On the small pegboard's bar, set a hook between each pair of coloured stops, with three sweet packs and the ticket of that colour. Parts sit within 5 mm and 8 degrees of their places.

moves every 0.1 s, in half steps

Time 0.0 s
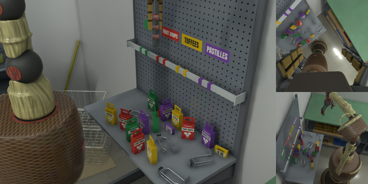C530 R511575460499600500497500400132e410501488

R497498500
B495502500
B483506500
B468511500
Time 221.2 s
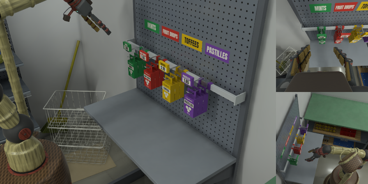C530 R456608584551580533556500417085e349578488

done
